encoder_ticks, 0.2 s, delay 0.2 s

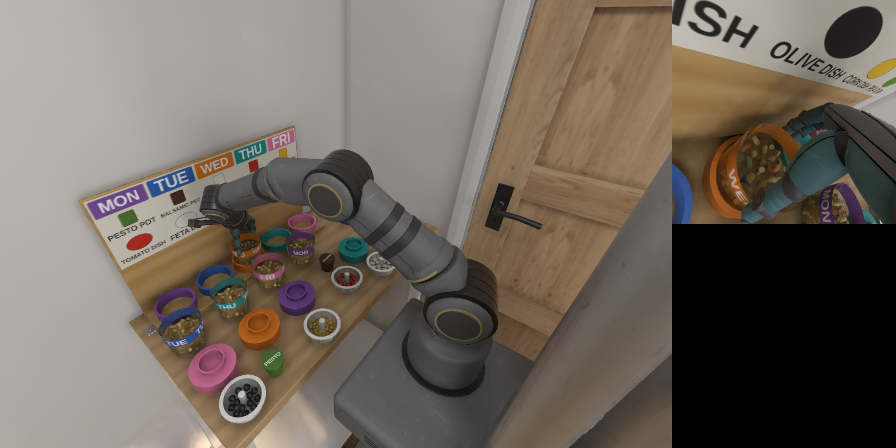R joints -17 45 -7 72 -37 54 88, 619 30 968, 0 0 -100, 57 -82 0, 80, tips 12 -11 103, 18 82 105, 3 81 105. Torso joints 586. Base. Camera 2 372 1486, 53 -62 -58, -77 -64 -2
1856,2562,1973,2872,1625,2657,3048,80,12,-11,103,18,82,105,3,81,105,586,0,0,2048

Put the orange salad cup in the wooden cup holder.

1857,2560,1973,2871,1625,2658,3046,81,12,-12,102,18,83,105,3,83,105,586,0,0,2048
